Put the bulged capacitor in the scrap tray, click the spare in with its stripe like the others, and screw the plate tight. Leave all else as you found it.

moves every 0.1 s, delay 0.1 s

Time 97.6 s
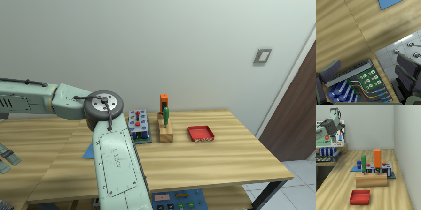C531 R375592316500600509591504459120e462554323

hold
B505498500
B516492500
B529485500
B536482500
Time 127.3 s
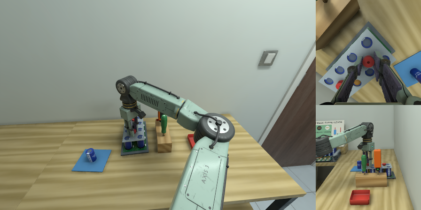C531 R467617374500600500447500415026e538572321

R499500502500445501500e499502501
R499500502500445501500e501493498
R499500501501445501500e500494499
R499500501500444501500
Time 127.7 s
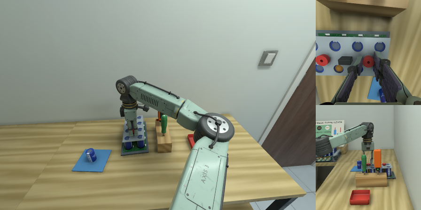C531 R467617374500600500535500406026e538572321

R499500501500445501500e499507502
R499500501500445501500
R499500501500445500500e501498499
R499500501500444500500e500489498
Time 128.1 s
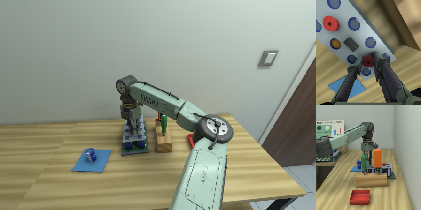C531 R467617374500600500587500451026e538574322

R499500501500444501500
R500500501500444501500e500504501
R500500501500444500500
R500500501500448500510e501505500
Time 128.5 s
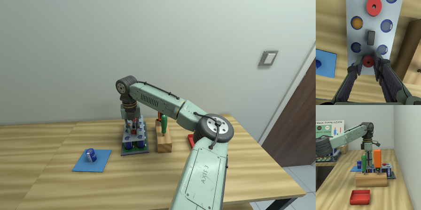C531 R467617374500600500595500531026e538573321

R500500501500466500509
R500500501500486500500
R500500500500496500500
hold
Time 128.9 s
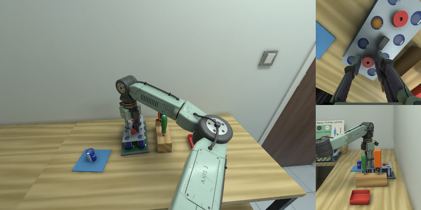C531 R467617374500600500574500567035e538575322

R500500500
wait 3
R500500500500522500500
R500500500500544500500e500495499
R500500500500553500500
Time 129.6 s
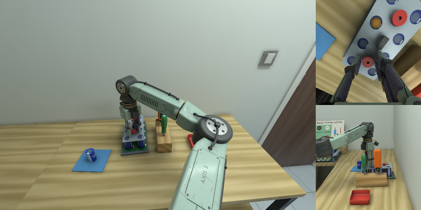C531 R467617374500600500582500558035e538575322

R500499500500553500500e501493498
R500499500500552500500
R500500500500552500500e502492497
R500501500501552500500
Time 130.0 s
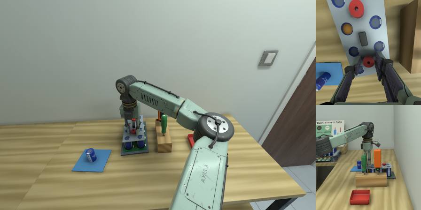C531 R467617374500600500596500472035e538571321

R500500500501552500500e501491497
R500500500500553500500
R500500500500553500500e499490498
R500499500500552500500
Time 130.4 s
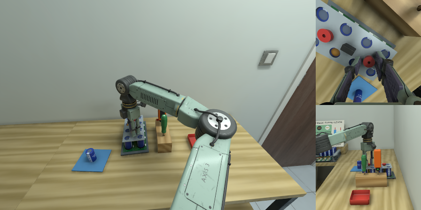C531 R467617374500600500556500417035e538568320

R500499500500554500500e500489497
R500500500500552501500
R500500500500552501500e500488496
R500501500500553500500
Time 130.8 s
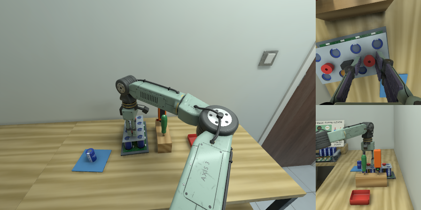C531 R467617374500600500481500402035e538564319

R500500500500552500500
R500500500500552500500e498488497
R500499500500548500482
R500499500500532500500
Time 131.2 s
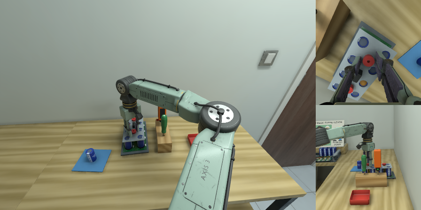C531 R467617374500600500417500445035e538559318

R500500500500513500500
R500500500500504500500
hold
hold
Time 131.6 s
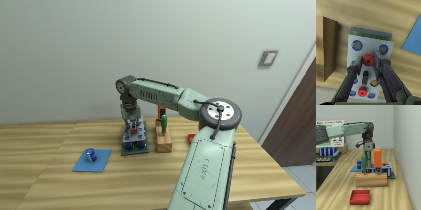C531 R467617374500600500404500472027e537558317

R500500500500478500500e500503501
R500500500500456500500
R500500500500447500500e502511503
R500500500500448500500
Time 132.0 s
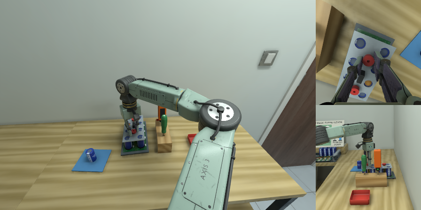C531 R467617374500600500418500443026e538559318

R501500500500448500500e501510503
R501499500500449500500
R501499501500449500500e500509503
R501499501500447500500
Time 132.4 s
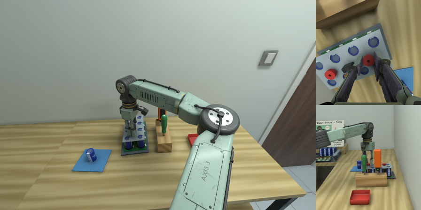C531 R467617374500600500481500402026e538564319

R501499501500448500500e499507503
R501499502500448499500
R501499502501447499500e500508502
R501499502501448500500
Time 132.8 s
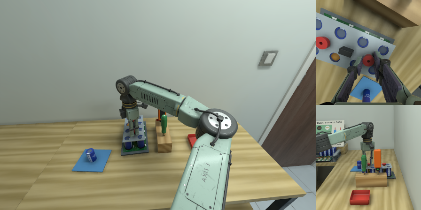C531 R467617374500600500557500418026e539568320

R501498503500448500500e499506502
R501498503501448500500
R500498503501448500500e498504502
R500499502501448500500
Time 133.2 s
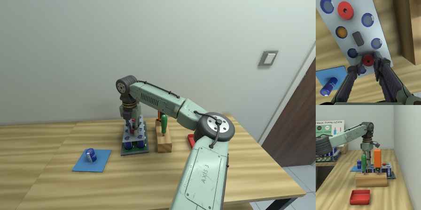C531 R467617374500600499599500483026e538572321

R500499503501449500500e500506501
R500499503501451501500
R499499503501470501500e500501500
R499500502501489500500
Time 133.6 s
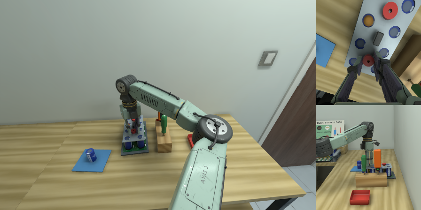C531 R467616374500600499583500556026e538575322

hold
hold
R499495502
R500489499501504501500
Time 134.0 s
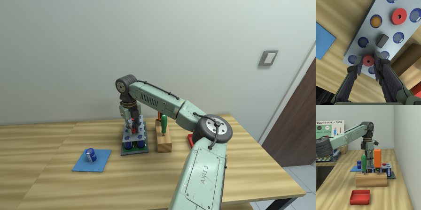C531 R467616374501600499577500564026e538574322

R501481487502522501500e509475489
R504479470501541500500e516464481
R507485456500550500500e522471477
R508496450499552501500e525481475
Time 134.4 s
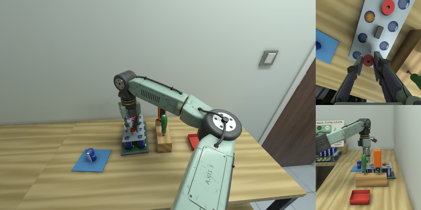C531 R468609368500600501593499538026e541565317

R508506451498552501500e524489476
R507513456498552501500e520495480
R504523472499552500500e514498487
R501531488499552500500e505497494
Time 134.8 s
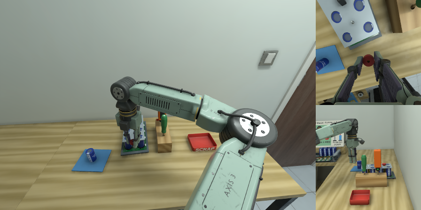C531 R471612346500600501589501454026e552560306

R500536496499553500500e501497498
R500535499500551500500e501498499
R500534500500551501500e499499500
R500532500500548501500e498499501
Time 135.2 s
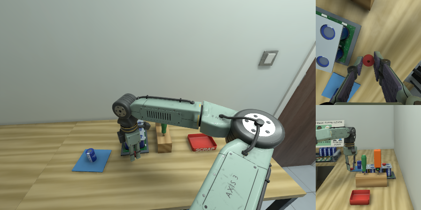C531 R471625344501600500540500408026e552559306

R500525500500530500500
R500515500501510500500
R500508500
R501505500500500500500
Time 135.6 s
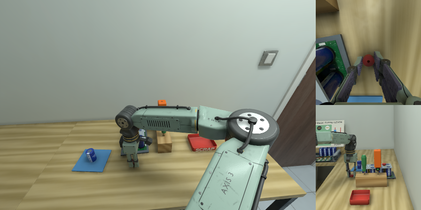C531 R471636344500600500495500400026e552559307

hold
hold
R500502499500500500512
hold
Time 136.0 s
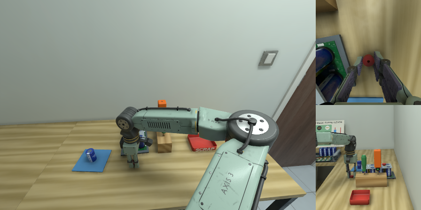C531 R471637344500600500495500400026e552560307

hold
hold
hold
hold
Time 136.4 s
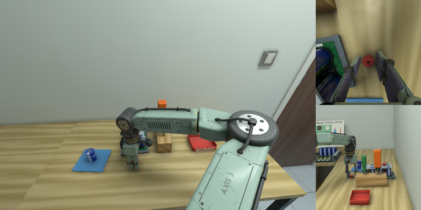C531 R471638344500600500495500400038e552560307

R500499500
hold
R500494500
R500487500
R500474500500512500500e502500498
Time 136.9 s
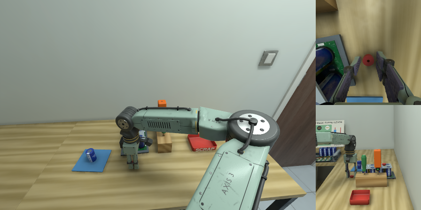C531 R471636344500600500495500400038e552560306

R500459501500534500500e503502498
R500449503500549500500e499497499
R499448508499554500500e494490501
R497458521499555500500e487489507
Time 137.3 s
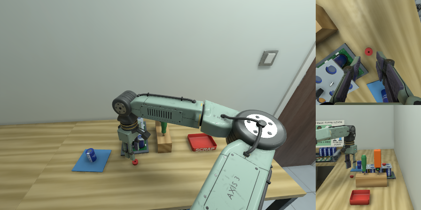C531 R471618345500600501446500416038e553559305

R494478538500555500500e480496516
R492492551500555500500e473496520
R492499554500554500500e470492519
R492499555500555500500e469502523
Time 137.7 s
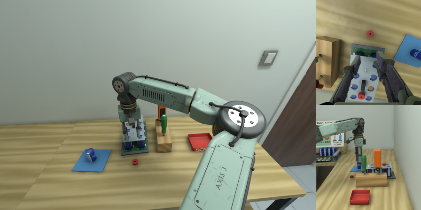C531 R468608365500600499400500493038e542555313

R492500554501554499500e468508524
R492502555501555499500e464505522
R492501556501555500500e460502520
R493505551501555500500e461503517
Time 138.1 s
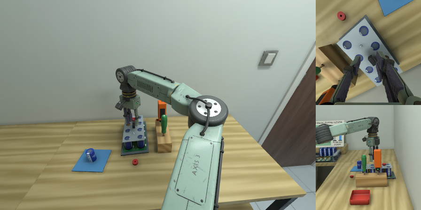C531 R465609389500600499427501568038e526558323

R494513541502554499500e467506514
R496517528502555499500e478506509
R498514512502554500500e493502503
R500510504502555500500e500498499
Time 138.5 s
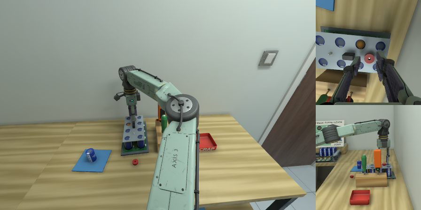C531 R464614401500600499489501599038e516560327

R500508500501554500500e502496498
R500507500500542500500e500497499
R500505500500520500500
R500503500
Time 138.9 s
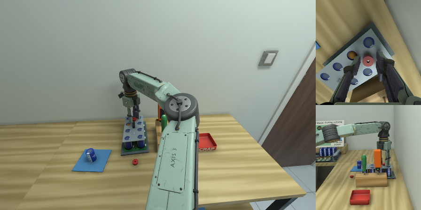C531 R464617401500600499554500584038e516559327

hold
hold
hold
R500500500500500500479
hold
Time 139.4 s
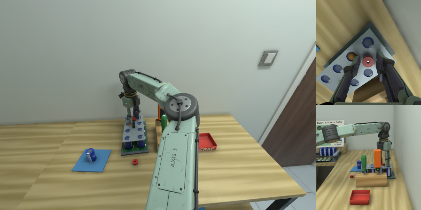C531 R464618401500600500555500584038e516559327

hold
hold
hold
hold
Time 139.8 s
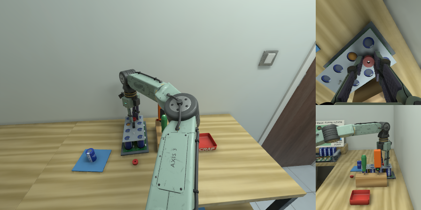C531 R464618401500600500555500584026e516559327

hold
hold
R501500501500488500500
R501500501500466500500
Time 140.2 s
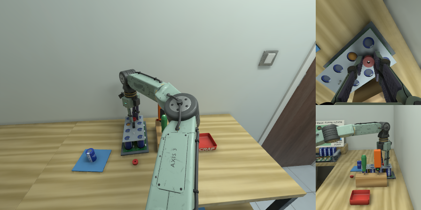C531 R464618401500600500553500585026e516559327

R501500501500451500500e501506502
R501500501500446500500
R501500502500445500500e502507501
R501500502500446500500
